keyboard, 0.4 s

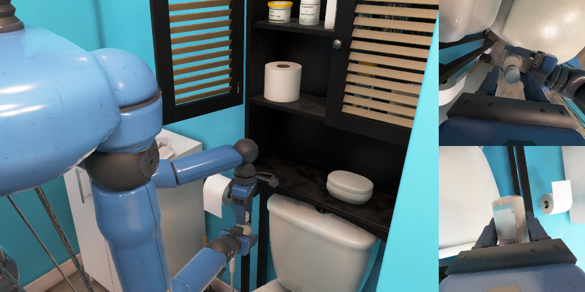R 72 841 1023, 39 42 82, -90 0 43, 57. L 67 746 1011, 0 100 0, -40 0 -92, 52. Camera 1576, -1 45 89, 100 2 0

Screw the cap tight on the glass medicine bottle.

R> x10 L> a1 q1 x24
